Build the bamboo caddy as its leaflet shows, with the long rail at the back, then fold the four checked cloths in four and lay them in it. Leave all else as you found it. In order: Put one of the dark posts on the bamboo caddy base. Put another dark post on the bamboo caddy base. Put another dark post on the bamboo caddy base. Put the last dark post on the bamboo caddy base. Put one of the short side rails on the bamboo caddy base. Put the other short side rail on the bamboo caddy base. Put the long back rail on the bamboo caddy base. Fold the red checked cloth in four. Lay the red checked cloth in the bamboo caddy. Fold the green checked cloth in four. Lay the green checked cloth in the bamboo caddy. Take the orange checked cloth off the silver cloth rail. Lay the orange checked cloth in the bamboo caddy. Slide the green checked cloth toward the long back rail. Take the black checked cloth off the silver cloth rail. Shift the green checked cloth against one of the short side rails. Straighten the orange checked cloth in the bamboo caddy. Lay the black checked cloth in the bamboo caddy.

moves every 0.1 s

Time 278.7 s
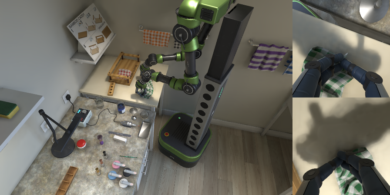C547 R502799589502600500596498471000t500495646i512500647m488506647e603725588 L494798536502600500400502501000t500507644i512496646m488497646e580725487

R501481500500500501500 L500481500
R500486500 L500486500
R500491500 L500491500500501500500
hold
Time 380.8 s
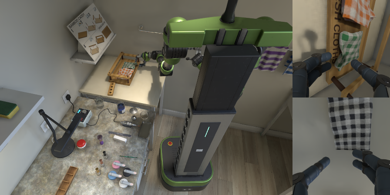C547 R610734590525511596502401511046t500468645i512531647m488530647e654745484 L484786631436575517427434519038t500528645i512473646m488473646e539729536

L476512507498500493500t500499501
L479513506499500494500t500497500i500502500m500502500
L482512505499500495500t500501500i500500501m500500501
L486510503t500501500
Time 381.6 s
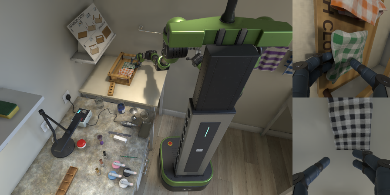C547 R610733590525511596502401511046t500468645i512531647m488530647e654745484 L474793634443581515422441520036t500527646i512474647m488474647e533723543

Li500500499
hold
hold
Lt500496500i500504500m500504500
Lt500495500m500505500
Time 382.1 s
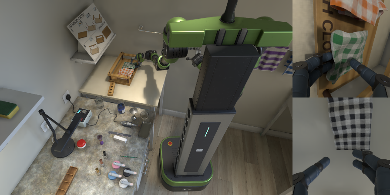C547 R610734590525511596502401511046t500468645i512531647m488530647e654745484 L474793634443581515422441521033t500525646i512476646m488475647e533723544

Lt500495500i500504500
Lt500495500i500504500m500505500
Lt500495500i500504500m500505500
Lt500495500i500504500m500505500
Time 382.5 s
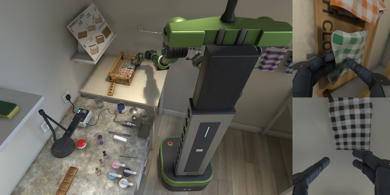C547 R610733590525511596502401511046t500468645i512531647m488530647e654745484 L474793634443581515422441521021t500519646i512480646m488481647e533723544

Lt500495500i500504500m500505500
Lt500495500i500504500m500505500
Lt500495500i500504500m500505500
Lt500495500i500504500m500505500
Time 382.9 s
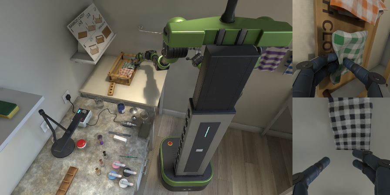C547 R610733590525511596502401511046t500468645i512531647m488530647e654745484 L474793634443581515422441521010t500513646i512485646m488487647e533723544

Lt500495500i500504500m500505500
Lt500495500i500504500m500505500
Lt500495500i500504500m500505500
Lt500495500i500504500m500505500
Lt500494500i500505500m500506500
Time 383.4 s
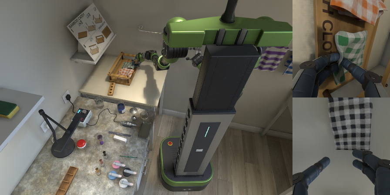C547 R610733590525511596502401511046t500468645i512531647m488530647e654745484 L474793634443581515422441521001t500508647i512489647m488491648e533723544

Lt500493499i500505500m500507499
Lt500498499i500506500m500509499
Lt500498498i500508499m500504498
Li500508499
Lt500494498i500503499m500506498
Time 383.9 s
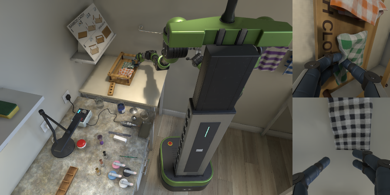C547 R610733590525511596502401511046t500468645i512531647m488530647e654745484 L474793634443581515422441521000t500509647i512494648m488494648e533723544

Lt500489495i500506496m500510496
Lt500483492i500511494m500514494
Lt500481490i500514493m500517492
hold
Li500513494
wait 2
L500496499500500499500
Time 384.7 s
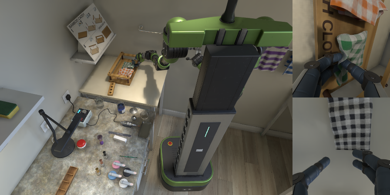C547 R610733590525511596502401511046t500468645i512531647m488530647e654745484 L474793634443581515422441521000t500507646i512494647m488494648e533723544

L499492500500500498500
L497488500499500497500
L497485500499500496500
L496482500499500495500
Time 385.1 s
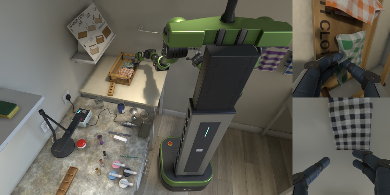C547 R610733590525511596502401511046t500468645i512531647m488530647e654745484 L474791634445583515420443521000t500507646i512494647m488494648e533724542

L496481500499500495500
L496480500499500495500
L496481500498500495500
L496482500498500495500
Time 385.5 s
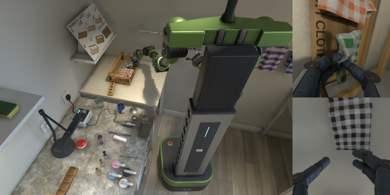C547 R610733590525511596502401511046t500468645i512531647m488530647e654745484 L472785634450586513417448522000t500507646i512494647m488494648e532725541

L497484500499500496500
L498487500499500497500
L498490500499500497500
L499492499
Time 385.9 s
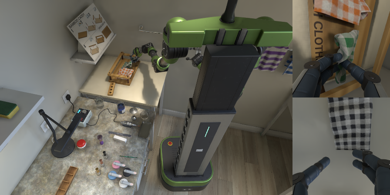C547 R610733590525511596502401511046t500468645i512531647m488530647e654745484 L471781635454588512415452523000t500507646i512494647m488494648e531725541

L500495499500500499500
hold
hold
hold
L499495500500500499500
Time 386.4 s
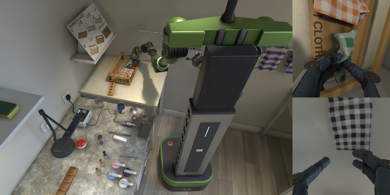C547 R610733590525511596502401511046t500468645i512531647m488530647e654745484 L471780635454588512415453523000t500507646i512494647m488494648e530725541

L497491500500500498500
L495486501499500496500
L493483502499500495500
L492480502499500494500
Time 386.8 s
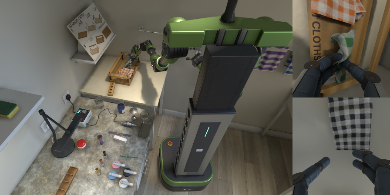C547 R610733590525511596502401511046t500468645i512531647m488530647e654745484 L470778635457590511413456523000t500507646i512494647m488494648e529724541

L492478503499500494500
L492477503498500494500
L492478502498500494500
L492478502498500494500
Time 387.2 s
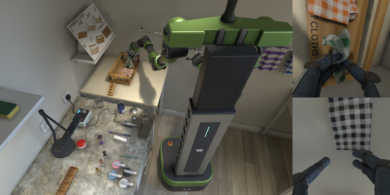C547 R610733590525511596502401511046t500468645i512531647m488530647e654745484 L467771636463593510411462524000t500507646i512494647m488494648e527722543

L492478502499500494500
L493477502499500495500
L493478502499500495500
L493479502499500496500
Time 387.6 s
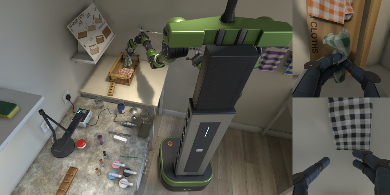C547 R610733590525511596502401511046t500468645i512531647m488530647e654745484 L465764637470595508408468524000t500507646i512494647m488494648e524720545

L494481502499500496500
L496484501499500497500
L497487501
L498491500500500498500
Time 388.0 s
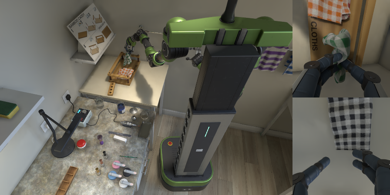C547 R610733590525511596502401511046t500468645i512531647m488530647e654745484 L463760638473596507407472524000t500507646i512494647m488494648e522717547

hold
hold
hold
hold
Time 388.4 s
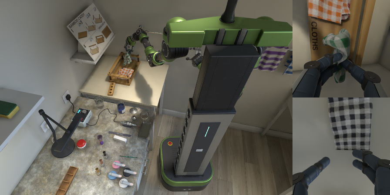C547 R610733590525511596502401511046t500468645i512531647m488530647e654745484 L463759638474596507407473525000t500507646i512494647m488494648e522717548

hold
hold
hold
hold
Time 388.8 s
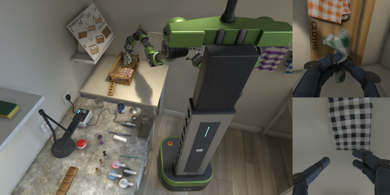C547 R610733590525511596502401511046t500468645i512531647m488530647e654745484 L463759638474596507407473524000t500507646i512494647m488494648e522717548

hold
hold
hold
hold
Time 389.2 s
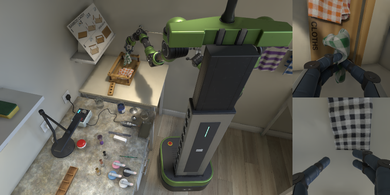C547 R610733590525511596502401511046t500468645i512531647m488530647e654745484 L463759638474596507407473524000t500507646i512494647m488494648e522717548

hold
hold
hold
hold
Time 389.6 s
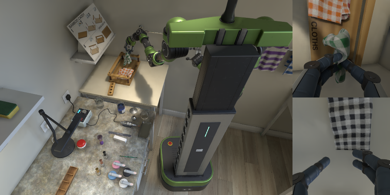C547 R610733590525511596502401511046t500468645i512531647m488530647e654745484 L463759638474596507407473524000t500507646i512494647m488494648e522717548

hold
hold
hold
L498499499500500502500
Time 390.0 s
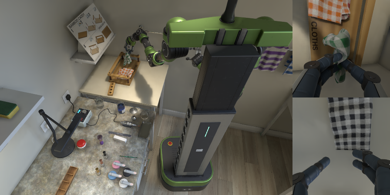C547 R610733590525511596502401511046t500468645i512531647m488530647e654745484 L463759638474596507407473524000t500507646i512494647m488494648e522717548

L495500500501500505500
L490502501502500508500
L487503502502500510500
L485504503503499511500
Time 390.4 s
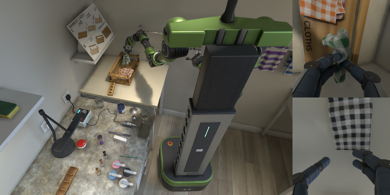C547 R610733590525511596502401511046t500468645i512531647m488530647e654745484 L459760639466594509409465524000t500507646i512494647m488494648e522717547

L484504503503499512500
L484503503503500512500
L484503503503500512500
L483504502503500512500
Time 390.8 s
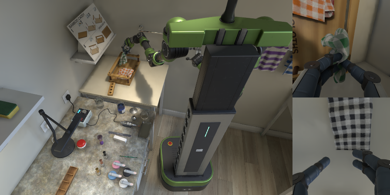C547 R610733590525511596502401511046t500468645i512531647m488530647e654745484 L454761640455589511414453522000t500507646i512494647m488494648e522717548

L483505502503500512500
L485507502503500511500
L486509502503500510500
L488512503503500509500
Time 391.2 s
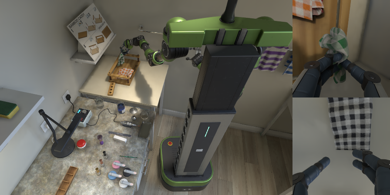C547 R610733590525511596502401511046t500468645i512531647m488530647e654745484 L448764641445582514420443520000t500507646i512494647m488494648e521716549

L489513502503500509500
L491515502502501508500
L493516501502501507500
L498516500501501505500
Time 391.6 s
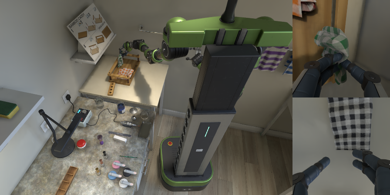C547 R610733590525511596502401511046t500468645i512531647m488530647e654745484 L445769642438577516425436519000t500507646i512494647m488494648e520712551

L503516498501500504500
L510511496
L515507495
L518504494
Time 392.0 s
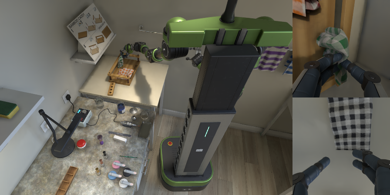C547 R610734590525511596502401511046t500468645i512531647m488530647e654745484 L447773642436575516427434519000t500507646i512494647m488495648e520711553

L519502493
L520501493
L520502493
L520501493
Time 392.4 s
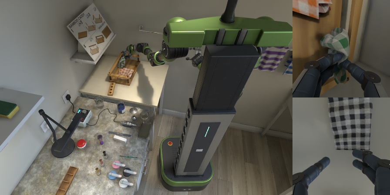C547 R610733590525511596502401511046t500468645i512531647m488530647e654745484 L453774640436575516427434519000t500507646i512494647m488495648e524716549

L520501494
L519502494
L517501495
L514501495
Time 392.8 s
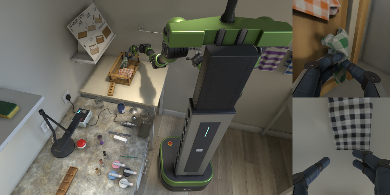C547 R610733590525511596502401511046t500468645i512531647m488530647e654745484 L458775639436575516427434519000t500507646i512494647m488495648e527720546

L511500496
hold
hold
hold
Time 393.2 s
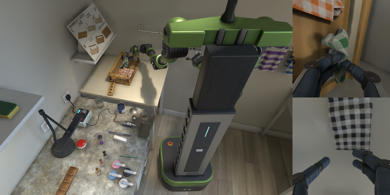C547 R610733590525511596502401511046t500468645i512531647m488530647e654745484 L460775638436575516427434519000t500507646i512494647m488495648e529721545

hold
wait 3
L504496498500500498500
L508492497499500495500
L514486495498500492500
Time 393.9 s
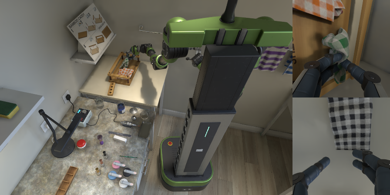C547 R610734590525511596502401511046t500468645i512531647m488530647e654745484 L461775638438577516426436519000t500507646i512494647m488495648e529722544

L519482494497501489500
L522479493497501488500
L523479493497501487500
L524480493497500487500
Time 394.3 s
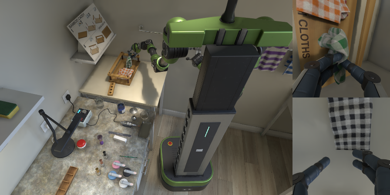C547 R610733590525511596502401511046t500468645i512531647m488530647e654745484 L467769636447584514419445521000t500507646i512494647m488494648e530725541

L525484492496500486500
L527488492496500486500
L528490492496500486500
L529492492496500486500
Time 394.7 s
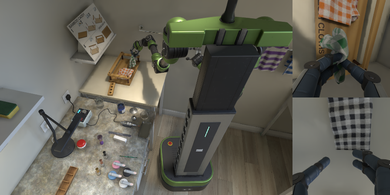C547 R610734590525511596502401511046t500468645i512531647m488530647e654745484 L474766634459590511413457523000t500507646i512494647m488494648e531726539

L529493492496500486500
L529494492496500486500
L529494492497500486500
L529495492497500487500
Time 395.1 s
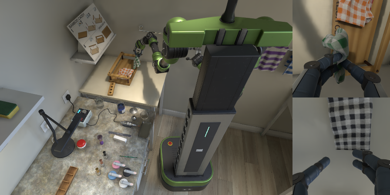C547 R610733590525511596502401511046t500468645i512531647m488530647e654745484 L483764632472596507407471524000t500507646i512494647m488494648e532726539

L528495491497500487500
L527496492497500488500
L524497492497500489500
L520498494497500491500
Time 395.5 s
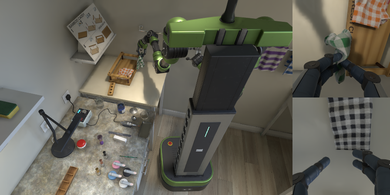C547 R610733590525511596502401511046t500468645i512531647m488530647e654745484 L493763630487599504404486525000t500507646i512494647m488494648e533726539

L516498495498500493500
L511498497
hold
hold
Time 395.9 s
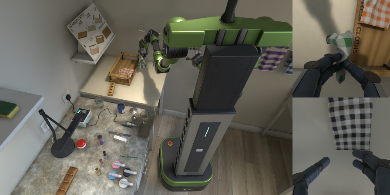C547 R610734590525511596502401511046t500468645i512531647m488530647e654745484 L497763629493600502404493525000t500507646i512494647m488494648e533726539

hold
hold
hold
R501502499 L500501499
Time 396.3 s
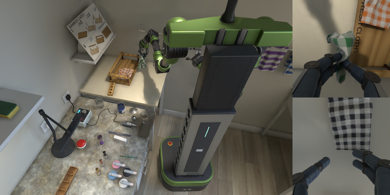C547 R610733590525511596502401511046t500468645i512531647m488530647e654745484 L497763629493600502404493525000t500507646i512494647m488494648e533726539

R501508499e500509500 L500508499e500508501
R501517499e500518500 L500517499e500517501
R500525499e500526500 L501525498e500525501
R500528499e500528500 L501528499e500528501
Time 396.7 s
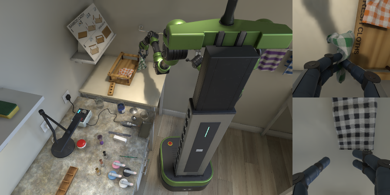C547 R610737590525511596502401511046t500468645i512531647m488530647e654749484 L497766628493600502404493525000t500507646i512494647m488494648e533730539

R500525499e499528501 L501525499e500527501
R501518499e499521501 L501517499e500520502
R501509499
hold
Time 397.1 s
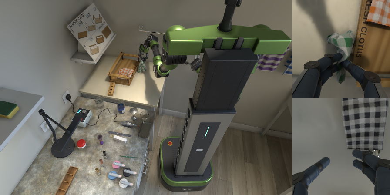C547 R610744590525511596502401511046t500468645i512531647m488530647e654756484 L497774628493600502404493525000t500507646i512494647m488494648e533737539

hold
hold
hold
L497500500
L493500501
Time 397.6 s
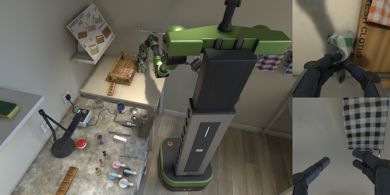C547 R610745590525511596502401511046t500468645i512531647m488530647e654756484 L497774629493600502404493525000t500507646i512494647m488494648e533738539

L488500503500500499500
L485500504
L482499505
L481500505500500499500
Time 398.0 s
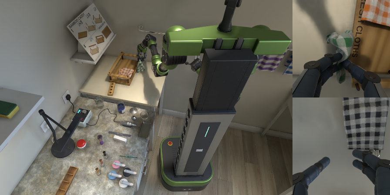C547 R610745590525511596502401511046t500468645i512531647m488530647e654756484 L492775630494600502403494525000t500507646i512494647m488494648e531736541

L480500505
L481500505
L480500505
L481501505
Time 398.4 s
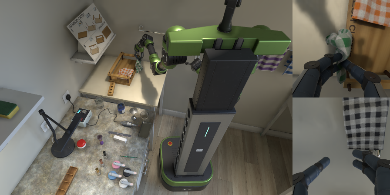C547 R610745590525511596502401511046t500468645i512531647m488530647e654756484 L486775632495600501403495525000t500507646i512494647m488494648e528734543

L481501505
L481501504500500501500
L481501504
L481501504
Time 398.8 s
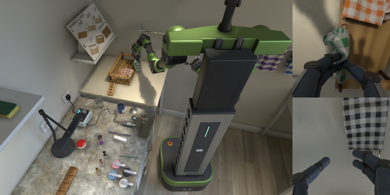C547 R610745590525511596502401511046t500468645i512531647m488530647e654756484 L480776634494600501403494526000t500507646i512494647m488494648e525731546

L481501504501500502500
L481502504
L482502504501500502500
L484501504
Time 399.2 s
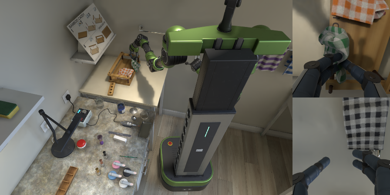C547 R610745590525511596502401511046t500468645i512531647m488530647e654756484 L475777635493600502404493526000t500507646i512494647m488494648e522729547

L487500502
L490500501
hold
L498499500500500501500
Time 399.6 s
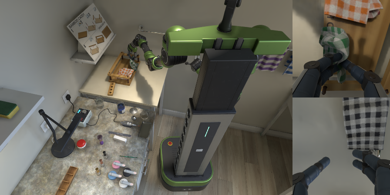C547 R610745590525511596502401511046t500468645i512531647m488530647e654756484 L471777636492600502404492525000t500507646i512494647m488494648e521727548

hold
hold
hold
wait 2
L498500500
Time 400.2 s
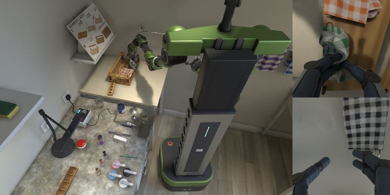C547 R610745590525511596502401511046t500468645i512531647m488530647e654756484 L470777636492600502404491525000t500507646i512494647m488494648e521727549

L495502500501500501500
L491504501501500502500
L488507502501500502500
L486508503501500503500
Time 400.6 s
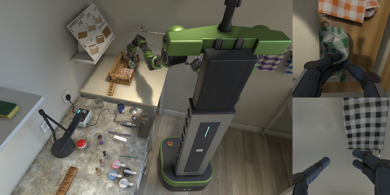C547 R610745590525511596502401511046t500468645i512531647m488530647e654756484 L468779637490599503404490525000t500507646i512494647m488494648e520726549

L485508503501500503500
L485508503501500504500
L486509503502500504500
L487511502502500505500
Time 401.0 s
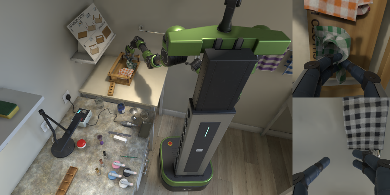C547 R610745590525511596502401511046t500468645i512531647m488530647e654756484 L463782638487599504404487525000t500507646i512494647m488494648e518723551

L488512502502500505500
L489512502502500505500
L489512502502500505500
L489513502501500506500
